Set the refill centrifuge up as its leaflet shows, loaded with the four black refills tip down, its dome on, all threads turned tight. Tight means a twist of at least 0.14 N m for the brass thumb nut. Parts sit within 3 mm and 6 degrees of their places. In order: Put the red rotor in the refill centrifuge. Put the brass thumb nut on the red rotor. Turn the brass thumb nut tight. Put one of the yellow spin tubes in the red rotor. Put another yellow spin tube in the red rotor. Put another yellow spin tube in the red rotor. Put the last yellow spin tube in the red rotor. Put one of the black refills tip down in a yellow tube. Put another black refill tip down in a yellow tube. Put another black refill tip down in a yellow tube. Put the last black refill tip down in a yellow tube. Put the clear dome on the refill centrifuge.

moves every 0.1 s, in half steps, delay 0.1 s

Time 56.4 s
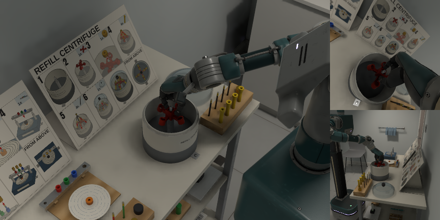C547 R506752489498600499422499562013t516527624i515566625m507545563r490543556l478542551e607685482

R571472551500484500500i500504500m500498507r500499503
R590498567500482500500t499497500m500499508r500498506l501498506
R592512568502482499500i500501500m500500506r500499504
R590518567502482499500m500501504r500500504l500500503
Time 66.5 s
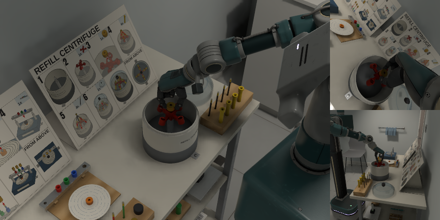C547 R505749488500600500404500527011t514528624i516563625m507545563r490543556l478542551e605671483

R500504496502582499500e474520505
R500504496500596500500
R498504496500606500500t504513497i501487496
R498504496499614498500e408516506
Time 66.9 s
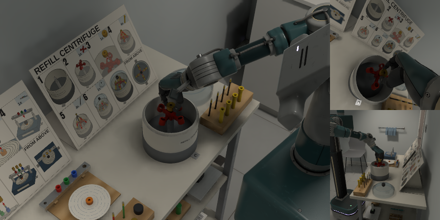C547 R505749488500600500435500576011t514529624i516564626m507545563r490543556l478542551e601675484

R498504496501618497500
R498502496501618497500
R500502496501618497500e403532489
R500504496501610497500t503510498i501491498
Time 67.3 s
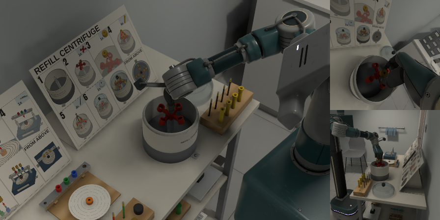C547 R505749488499600500510500600011t514528624i515563625m507545563r490543556l478542551e582679484

R498504495501570497500t501503499i500497499
Rt500499500i500501500
R500502496t500498500
Rt500497500i500501500
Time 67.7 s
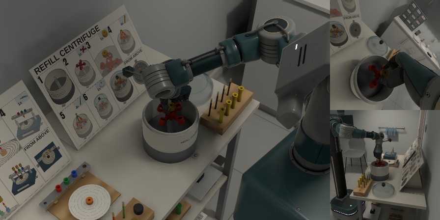C547 R504749488500600500548500588013t514528624i515566626m507545563r490543556l478542551e571683482

Rt500497500i500501500
Rt500497500i500503500
hold
hold
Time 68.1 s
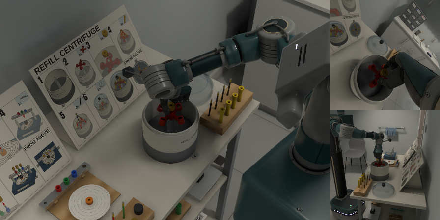C547 R504749488500600500548500588018t514524624i515568626m507545563r490543556l478542551e571683482

Rt501500500m500499504r500499504l500500502
R502500499t501500500m499499506l500499503
Rm499500506r500498507l501497504
Ri500501500m500500503l501498505
Rm500500502r500501503l500500503
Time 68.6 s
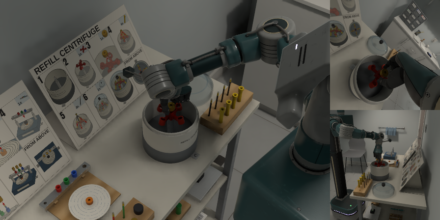C547 R505750488500600500548500588018t514524624i515569626m506544568r490541560l478540554e571683482

Rm500500502r500500502l500500503
Rm500500502r500500502
R501498497500478500500m500500502r500499502e515490504
R501496497500434500500m500500502l501500501
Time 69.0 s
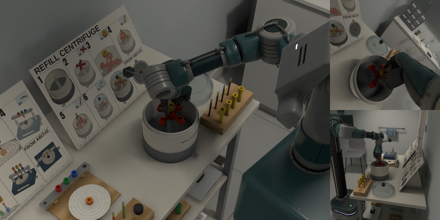C547 R505750488500600500548500588018t514524624i515570626m506544571r490541565l478539558e571683482

R503496497500400500500m500500502e576468514
R503498497501386502500m500500502
R501498497501384502500
R500498496498384501500m500500501e603480499
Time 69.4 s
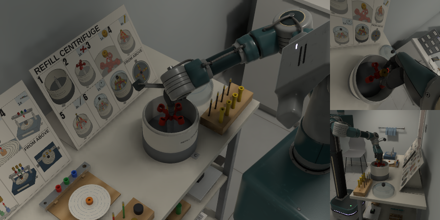C547 R505749488501600500492500600018t515524624i515570626m507544573r490541566l479539559e584678484

R500498496498386501500
R498498496499392503500e572476494
R499498498499402503500
R499496498499418503500
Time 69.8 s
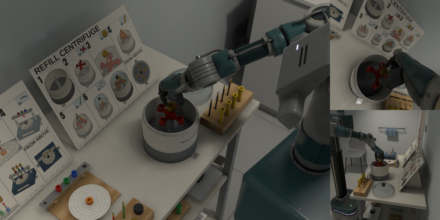C547 R505750487502600500424501565018t515524624i515570626m507544574r490541566l479539559e601674484

R499498498499432503500
R499498498499440503500e499470498
R499498498501442502500t500504501i500494500
R497496499501442502500e498510501
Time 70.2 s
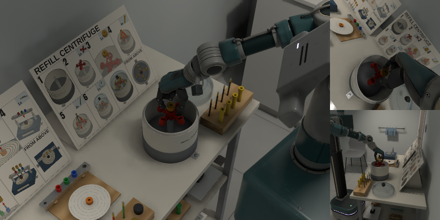C547 R505750487501600500402501518018t515524624i515570626m507544574r490541566l479539559e604669483

R499498498500442500500t500505500i500493500e503546503
R501500497500442500500t501506500i501493500e502564499
R500500496500436500500t500503499i500496499
R500500496500420500500t500507498i501491497m500500499r500500499l500500499
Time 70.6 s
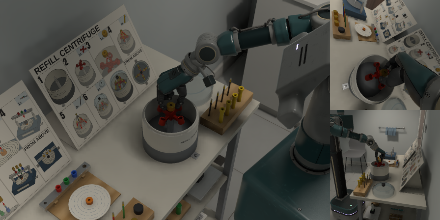C547 R505749488501600501402501479012t515528625i515565626m507544574r490541566l479539559e604675483

R500500496498420501500t500511496i502486495m500500497r500500497l500500497
R500500496499480503500t500513496i502484495
R501498497500554500500i502486496m500500497r500500497l501501497e528468498
R503498497502580499500i502488496m500500497r500500497l501501498e533438500
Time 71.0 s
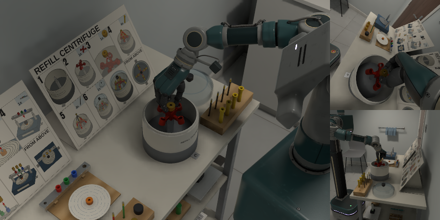C547 R505750488500600500419500442011t515528624i515563625m507544571r490540563l479539557e599682484

R501498497502570499500t502513497i502487496m500500497l501501498e514430498
R499498498502560499500m500500497r500500497l500500498e499436498
R501498497503556501500
R501498497501556502500t503513497i502486496m500500497r500501497l500500498e501472497
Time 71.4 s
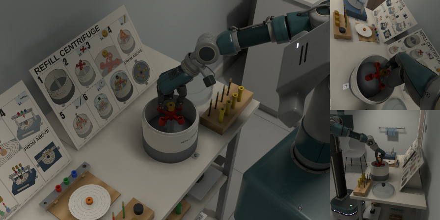C547 R505750488501600500401501488010t513529624i515564626m507544568r490540560l479540554e603669484

R503498497500554500500
R501498497500554500500t503512497m500500497r500501498l500501498
R500498496502554499500
R500500496502564499500
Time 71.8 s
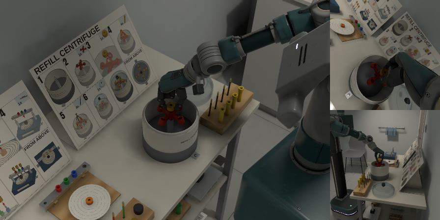C547 R505749488500600500403500525010t514530624i515565626m507544565r490541557l479540552e603665483

R501500497500580500500m500501499r500501499l500501499e476524504
R501498497500596500500
R501498497502606499500
R499498498502614499500e406514505
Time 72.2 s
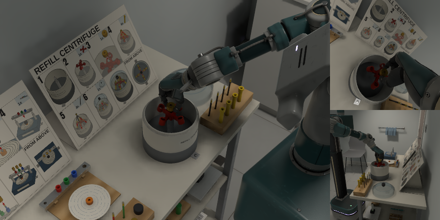C547 R505749488500600500430500571010t515530624i515565626m507545563r490542556l478542551e599670484

R499498498502616499500
R499498498501616497500e397516496
R501498497499616498500
R501496497501606497500t501509497i501491497
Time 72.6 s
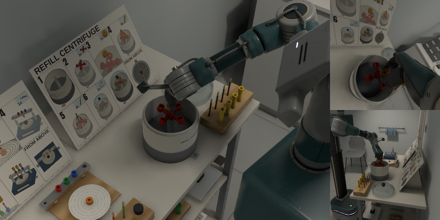C547 R505749488499600500501500600011t515529624i515563626m507545563r490542556l478542550e580673484

R501498497501566497500t500503499i500497499e449516490
R501498497500516500500t501500500i500501500
R501498497500454500500t501499500i500502500
R501498497500410500500t501499500i500502500e565476512
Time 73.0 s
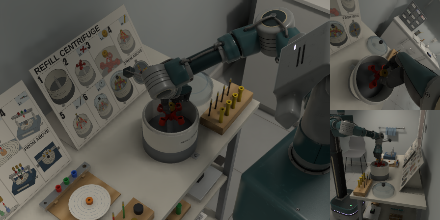C547 R505749488500600500547500588013t514527624i515564626m507545563r490542556l478542550e570677482

R500498496500388500500t500498500i500502500
R500498496500384500500t500496500i500505500m500500502r500499502l500499501e596476507
R500500496500382500500t500497500i500504500m500499506r500499504l500499503
R498500496498384501500t500499500l501498506e595484496
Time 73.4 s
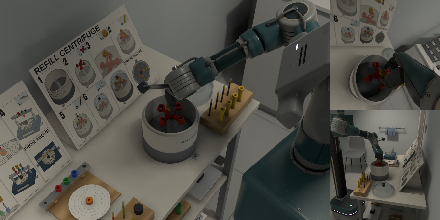C547 R505749488500600500480500598017t515525624i515568626m507545563r490542556l478542551e585672484

R500498496498386501500m499500506r500499506l500500504
R500498496498392501500m499500505l500500502e558470491
R498498496499412503500m500499504r500499505l500500502
R497496497500434504500i500499500m500499503r500500502e509466496
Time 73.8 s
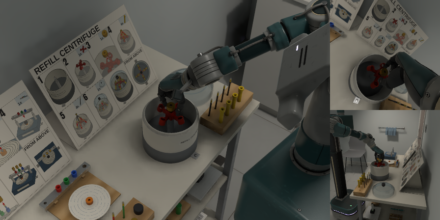C547 R505750488502600500417502556019t515523624i515571626m506544571r490540563l478540556e601668484

R498498496499446503500m500500502r500500502
R499498498501450502500l500500502
R500500500501450502500t500505500i500495500l501499502e504510500
R500498500500450500500i500494500e514544502
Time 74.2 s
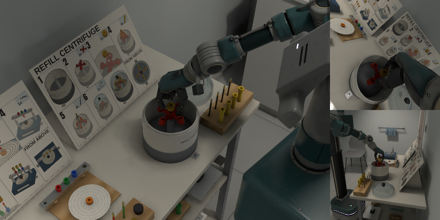C547 R505750487501600500401501517018t515523624i515570626m506543574r490540566l478540558e601662483

R501498497500448500500t500505500i500494500e519564502
R500498496498446501500t500505500i500494500e508566503
R500500496500440500500t500502499i500496499
R499500494500422500500t500506498i501491497m500500499r500500498l500500499e478572501
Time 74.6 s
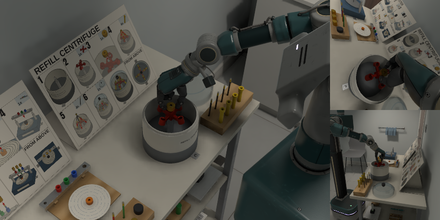C547 R505749488501600500402501481012t515528625i515566626m506544574r491540566l479539559e603672484

R499500494500412500500t500511497i502486496m500500497r500500497l500500497
R500500496498466501500t500513497i502486496
R501498497500540500500m500500497r500500497l501500497
R503498497503578501500i502489496m500500497r500500497e542464496
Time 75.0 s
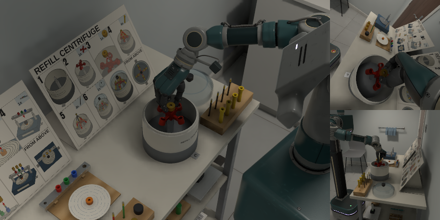C547 R505750488501600500420500441011t515528624i515563625m506544572r491540564l479539557e598682484

R501498497503574501500t502513496m500500497l501501498e526444499
R499498498500566500500t504512497i502487496m500500497r499500497l500500498e508438499
R501498497500562500500
R501498497500558500500m500500497r500501497l500500498
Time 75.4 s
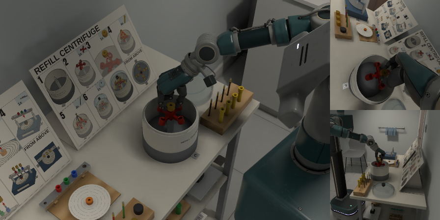C547 R505750488501600500401501487010t513529624i515564625m506544568r491540560l479540554e604673483

R502498495500558500500
R502498495502558499500m500500497r500501498l500501498
R500500496502560499500
R500500496500570500500
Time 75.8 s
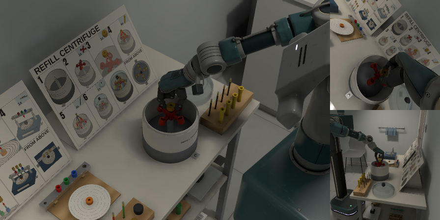C547 R505749488501600500404501527010t514530624i515565626m507544565r491541558l479540552e604669483

R500498496500586500500m500501498r499501499l500501499
R501498497502600499500e444520508
R499498498502610499500
R499498498502616499500r500502499l500501500e403518504
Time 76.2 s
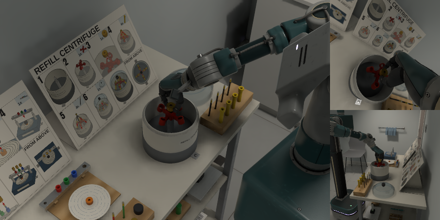C547 R505749488500600500433500575010t515530624i515565626m507545563r490541556l478541551e599673484

R501498497501618497500
R501498497501618497500e398522494
R501498497501618497500
R501498497501596497500t501507498i501493498e426520487
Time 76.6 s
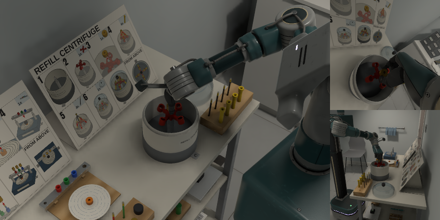C547 R505749488499600500508500600011t515529624i515564625m507545562r490543556l478542551e580677484

R501498497499552498500t500501500i500499500
R501496497499496498500t501500500i500501500
R500498496499440498500t501499500i500502500
R500500496499402498500t501499500i500503500e574476513
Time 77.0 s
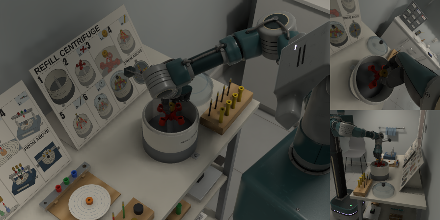C547 R505749488499600500545500589013t514527625i515564626m507545562r490543556l478542551e572680482

R502500495500386500500t500498500i500503500
R500498496500404500500t500497500i500504500
R500498496500446500500m500500502r500499501l500499501e545488502
Rt500499500m500499506r500499502l500500503
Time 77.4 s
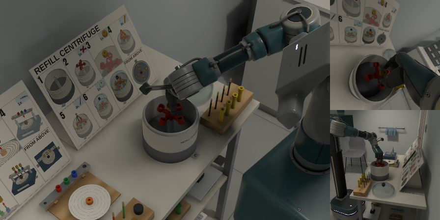C547 R505749488500600500478500598017t515525625i515568626m507545562r490543556l478542551e587676484

Rm500498507r500498506l500499504
Rm500499507r500499504l501498506
R501498497500494500500m500500506r500499507
R501500497500458500500m500500502r500499505l501500502
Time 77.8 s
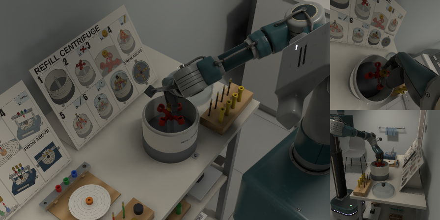C547 R505749488500600500471500596018t515523625i515570626m507543570r490541561l478541555e588675484

R499502498500418500500m500500502r500499503l500500502
R501500497498398501500m500500502r500500502
R501498497498396501500r500500501
R501498497499408503500
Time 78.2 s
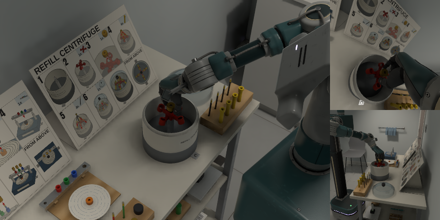C547 R505750488501600500432501573018t515523625i515570626m507543573r490540565l478540559e599674484

R499498498499426503500l501499501e509454496
R499498498499440503500
R497496499501446502500
R501500497501446502500t500506500i500495500
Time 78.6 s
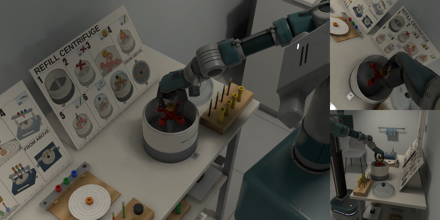C547 R505750488501600500403501526018t515523625i515570626m507543574r490540566l479539560e603667483

R499498498501444502500e507534501
R499500498500444500500t500506500i500494500e510560502
R500500496500444500500t500501500i500494500
R500500496500436500500t500503499i500497499e491570500
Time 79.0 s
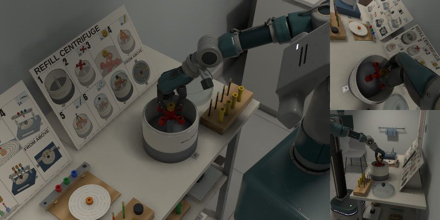C547 R505750488501600500401501488012t515528625i515566626m507543574r490540566l479539560e604671483

R499500494500418500500t500507498i501492498m500500499r500500499l500500499
R504502494498420501500t501511497i502491497m500500497r500500497l501500497
R500498496501484502500t500511497i502489497
R499498498502556499500t500511497i502488497m500500497r500500497l501501497e530482498
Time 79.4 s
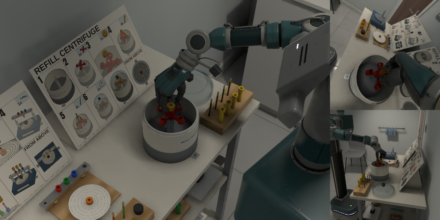C547 R505750488500600500419500442010t516529624i515565626m507543573r490540565l479539559e599683484

R501496497502582499500t500512497i501489497m500500497r500500497l501500497e539450498
R501498497500574500500t501512497m500500497r500500497
R499498498500564500500t502512497i502487496m500500497r500500497l500500498
R499498498501560502500m500500497r500500497l500500498e508466499
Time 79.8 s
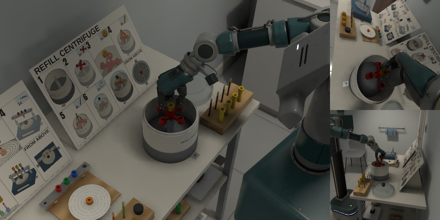C547 R505750488501600500402501480010t514530624i515565626m507543569r490540561l480539555e604676483

R501498497501560502500m500500497l500501498
R500498496500562500500m500500497r500501498l500501498
R501498497502562499500
R499498498502568499500m500501498r500501499l500501499
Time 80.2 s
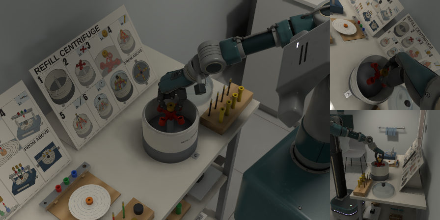C547 R505750488500600500402500522009t514530624i516565626m507543565r490540558l479540552e605671483

R499498498500582500500e474518505
R499498498500596500500t502512497i501487496m500501498r499501499l500501499
R499498498502606499500
R499498498502612499500e413516507
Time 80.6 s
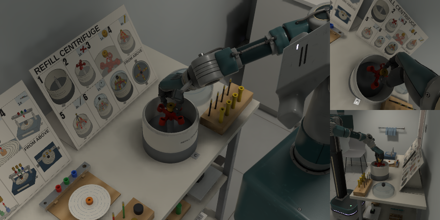C547 R505750488500600500428500570010t515530624i516565625m507545563r490541557l479541551e601675484

R500498500502616499500r500502499
R502498499501618497500e397516496
R502498499501618497500
R504498498501608497500t501510497i501491497
